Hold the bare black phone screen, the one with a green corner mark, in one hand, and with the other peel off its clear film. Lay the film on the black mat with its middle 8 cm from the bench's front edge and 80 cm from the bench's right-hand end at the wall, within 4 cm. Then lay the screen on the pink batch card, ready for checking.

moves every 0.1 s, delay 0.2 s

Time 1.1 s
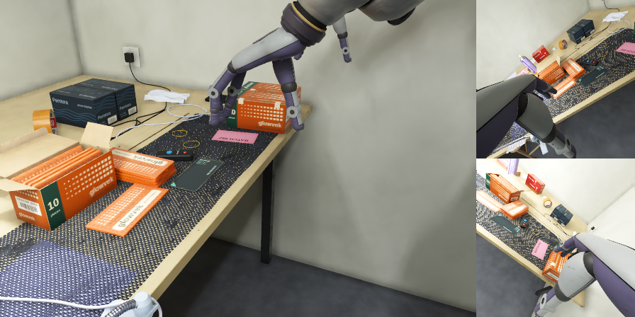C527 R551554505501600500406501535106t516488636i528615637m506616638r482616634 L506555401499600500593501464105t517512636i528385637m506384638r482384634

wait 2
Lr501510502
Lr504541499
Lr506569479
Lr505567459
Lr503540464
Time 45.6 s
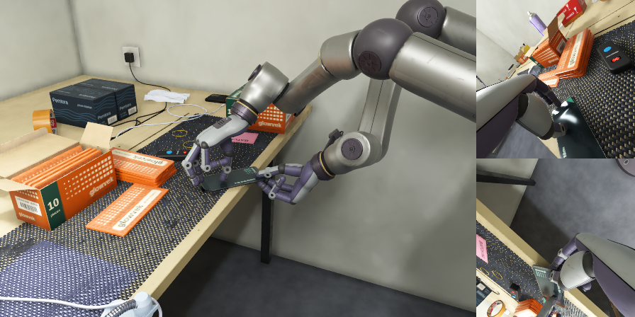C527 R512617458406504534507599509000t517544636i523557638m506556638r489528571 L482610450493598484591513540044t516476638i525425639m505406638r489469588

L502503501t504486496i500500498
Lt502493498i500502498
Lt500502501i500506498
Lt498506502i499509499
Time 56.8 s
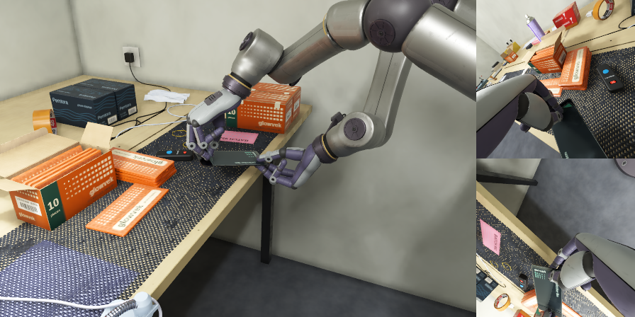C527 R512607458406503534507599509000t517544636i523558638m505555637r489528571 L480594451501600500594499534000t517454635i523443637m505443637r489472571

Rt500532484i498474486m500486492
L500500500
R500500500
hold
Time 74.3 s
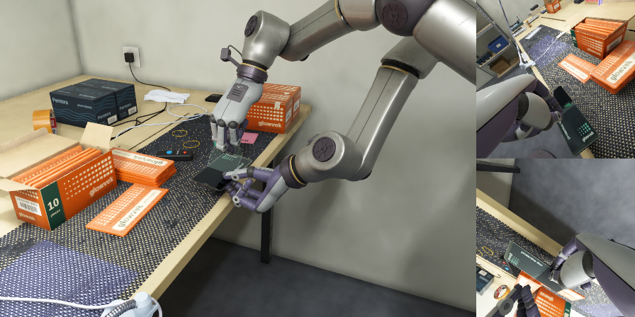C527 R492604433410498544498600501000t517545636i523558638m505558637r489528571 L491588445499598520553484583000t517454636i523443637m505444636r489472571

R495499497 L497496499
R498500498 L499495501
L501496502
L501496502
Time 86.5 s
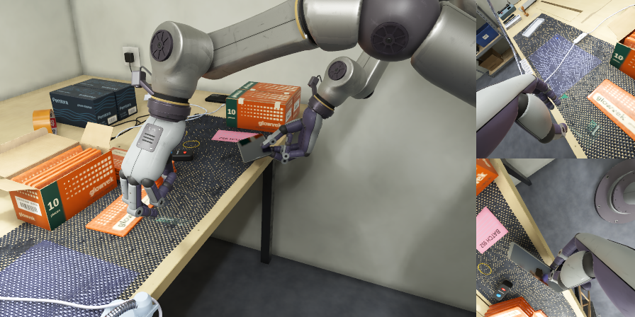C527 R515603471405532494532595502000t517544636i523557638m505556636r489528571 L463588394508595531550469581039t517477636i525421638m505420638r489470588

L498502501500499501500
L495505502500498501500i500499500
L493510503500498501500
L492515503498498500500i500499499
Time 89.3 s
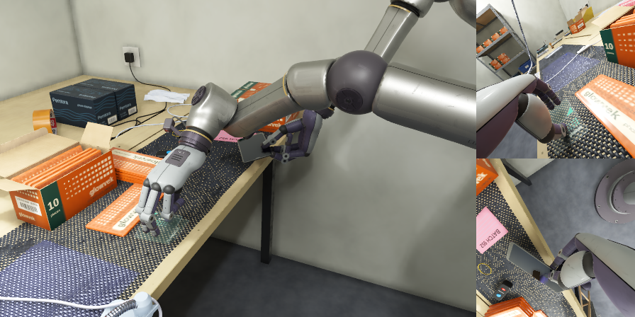C527 R515603470405532494532595502000t516544636i523557638m506557637r489528571 L460609405484597484543522588040t517477636i525420638m506420638r489470588

L500502500
L500503500
L500500500t500500501
hold
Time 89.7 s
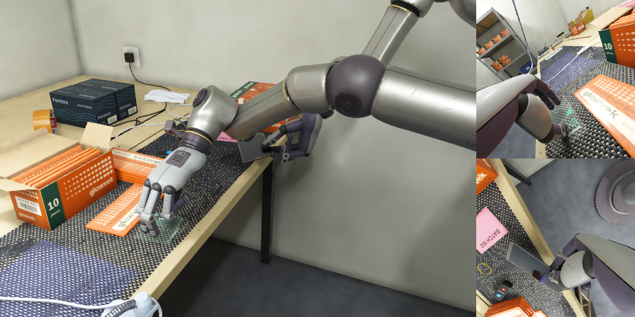C527 R515603471405532494532595502000t516544636i523557638m505557637r489528571 L460610405483597483543523587040t516477636i525420638m505420638r489470588

hold
hold
hold
hold
hold
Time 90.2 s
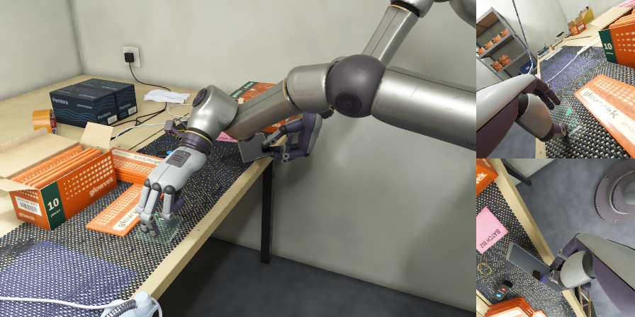C527 R515603471405532494532595502000t516544636i523557638m506557637r489528571 L460610405483597483543523587040t516477637i525420638m505420638r489470588

L500501500
L501501501
Rt507538480i498475487 L501501503t500500499
L502501504
L502501505
L502500505t500502500
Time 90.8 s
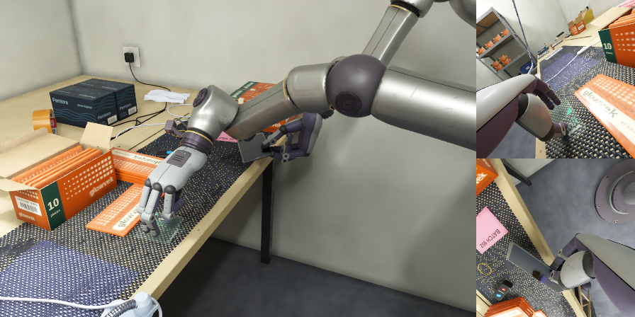C527 R515603470405532494532595502000t516544636i523557638m506557637r489528571 L460610406483597483543523588039t517476637i525420638m505420638r489470588

L502500504
L501500502
Lt500500501
hold
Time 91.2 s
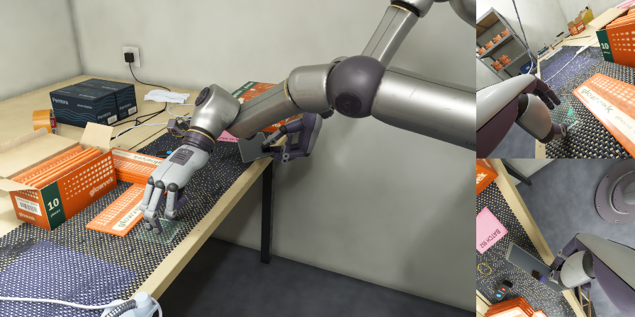C527 R515603471405532494532595502000t516544636i523557638m505557637r489528571 L461610408483597483543523588040t517477636i525420638m505420638r489470588

hold
hold
hold
L500500497502499498500t500501500
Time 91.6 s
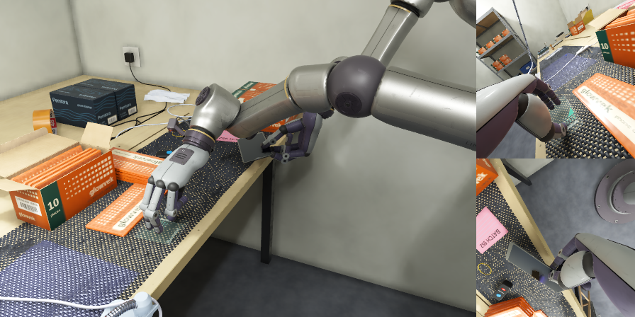C527 R515603471405532494532595502000t516544636i523557638m505557637r489528571 L461610408483597483543523588040t517476637i525420638m506420638r489470588

L500499493504497496500
L500499487506497495500
L500500484508498495500
L500501484508497495500
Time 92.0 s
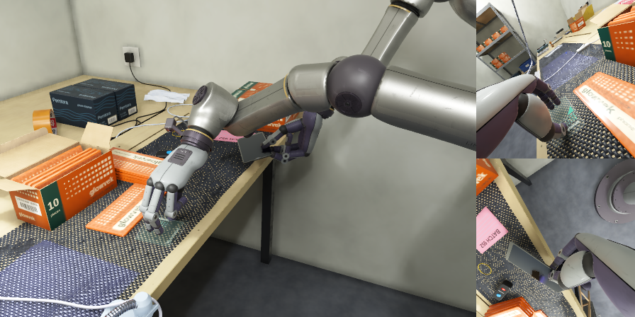C527 R515603470405532494532595502000t516544636i523557638m506557637r489528571 L461610407486598486542519589040t517477637i525420638m505420638r489470588

L499501486508497495500
L498501489506498496500
L498500492504499497500
hold
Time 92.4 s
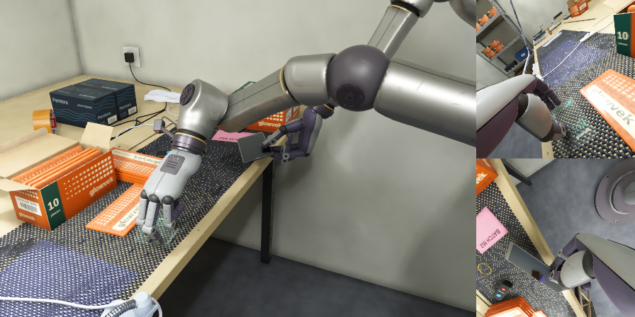C527 R515603471405532494532595502000t516544636i523557638m505557637r489528571 L462611401494600497539505592040t517477637i525420638m505420638r489470588

L500500498501500500500
hold
hold
hold
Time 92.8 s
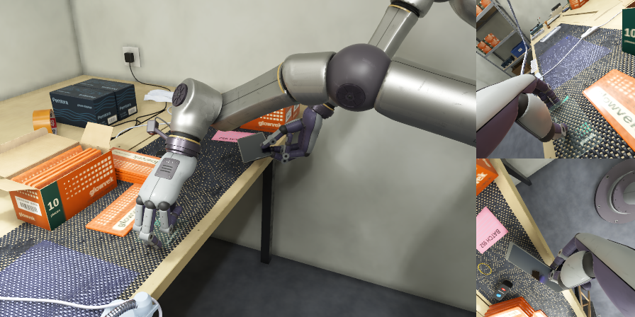C527 R515603471405532494532595502000t516544636i523557638m505557637r489528571 L461611399497600501538500592040t517477637i525420638m505420638r489470588

L499500498500499500500t500496500i500504500m500504500
L498500496t500494500i499506500m500506500
L498501495t500494500i499506500m500506500
L498500496t500495500i499506500m500506500
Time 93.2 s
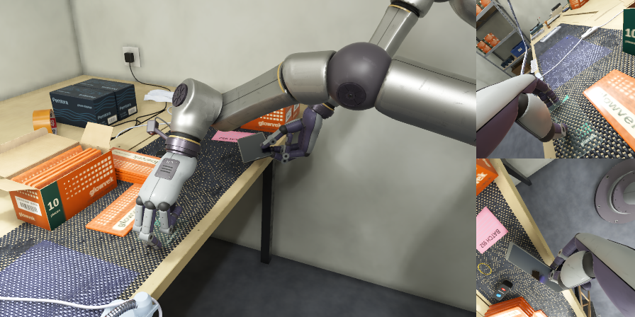C527 R515603470405532494532595502000t516544636i523557638m505557637r489528571 L461611398496600502538500593039t517477637i525421638m505421638r489470588

L498500496t500495500i499506500m500506500
L498500496t500495500i499506500m500506500
L499500497t500495500i499506500m500506500
L499500497t500495500i499506500m500506500
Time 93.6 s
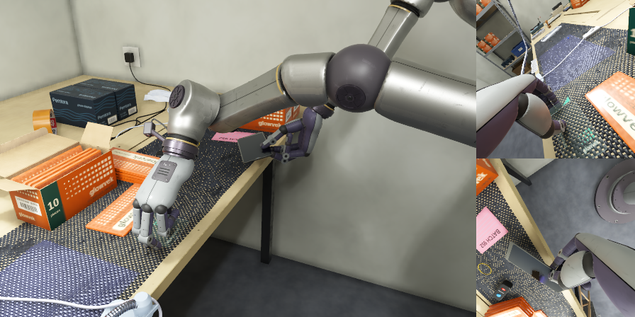C527 R515603471405532494532595502000t516544636i523557638m506557637r489528571 L460611396496600502538500593023t517469637i524429638m505430638r489470588

L498500497t500495500i499506500m500506500
L498500497t500495500i499506500m500506500
L499500497t500494500i499507500m500506500
L499499497t500498499i500502499m500501499
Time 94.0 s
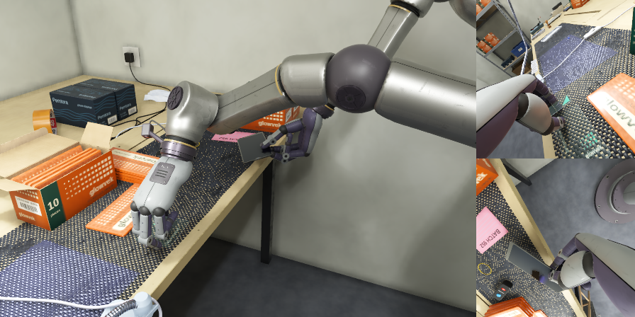C527 R515603470405532494532595502000t516544636i523557638m505557637r489528571 L460611395497600501538500593010t517463637i524436638m505437638r489470588

L499500498t500493498i500504498m500503498r500500498
L499500498t501488496i500505497m500505497r500502495
L499500498t501488496i500506498m500506497
Lt501489496r500501495
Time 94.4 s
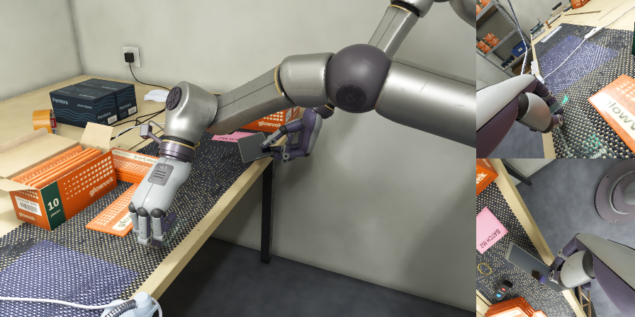C527 R515603471405532494532595502000t516544636i523557638m506557637r489528571 L459611394496600502538500593001t517459637i523442638m505442637r489469588

Lt500491497m500503499r500501495
Lt501490497r500501495
L500500502r500501495
L502500505t501489496i500506498m500504498r500501495
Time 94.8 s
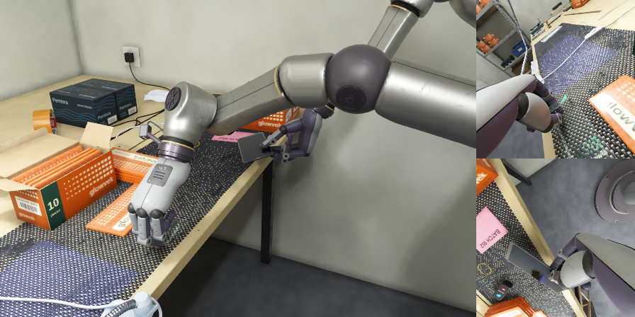C527 R515603471405532494532595502000t516544636i523557638m505557637r489528571 L459611394496600502538500593000t517457636i523443637m505445636r489471581

L504500510500501500500r500501495
L505500515t500491497m500503498r500500495
L507501520500502499500t500490497m500504498r500500496
L509502526i499510496m500507497r500500497
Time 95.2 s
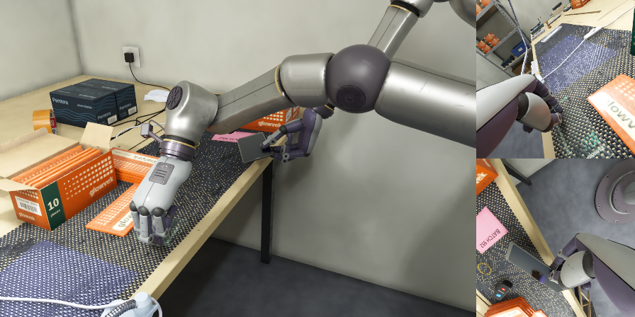C527 R515603470405532494532595502000t516544636i523557638m505557637r489528571 L460611395496600501538500593000t517456636i523442638m505444637r489473575

R500500500 L509501521500502500500t500495499i500506498m500504499r500500498
L509501521500502500500t500493498
L508500519500502500500t500492497i499507497m500504498
L506499517t500494498i500505498m500503498
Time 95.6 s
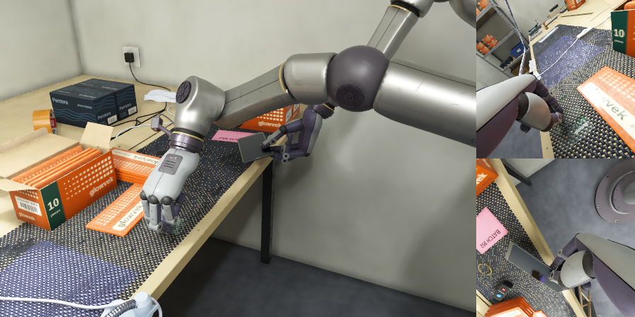C527 R515603471405532494532595502000t516544636i523557638m505557637r489528571 L462611405497600502540500591000t517456636i523442638m506444637r489473571

Rt508537480 L504500512500501500500
L504502510t500493498i499509497m500506497
L502501506t500492497
Lt500495498i500506498m500504498
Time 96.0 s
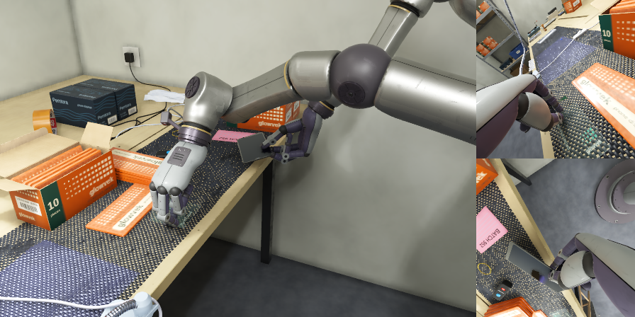C527 R515603470405532494532595502000t516544636i523557638m506557637r489528571 L465610411496600501542500591000t517455636i523442638m505443637r489472570

L500500500t500494498m500503498
hold
Lt500495499i500504499m500502499
L500500501497500501500t500498500i500501500m500501500
